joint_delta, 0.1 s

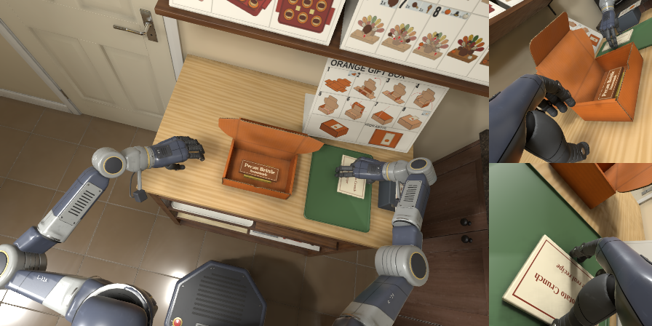R joints 31 76 -72 12 108 -87 -115, 627 -342 926, 15 1 -99, 3 100 1, 96, tips 15 -12 123, 23 106 124, 6 106 125, -10 40 66, -22 39 60. L joints 81 73 -86 102 116 -48 -49, 484 216 1063, 25 -34 -91, -53 73 -43, 53, tips 15 -13 125, 21 -81 125, 4 -81 125, -13 -81 122, -28 -84 109. Torso joints 632. Base. Camera 207 63 1876, 36 -1 -93, 23 -97 9

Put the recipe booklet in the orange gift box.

R498500499498499501500487t500510502i500496501m500495500r500500500l500500500 L499500500500500500500501t500499500m500501499r500500500l500501500 B500500500
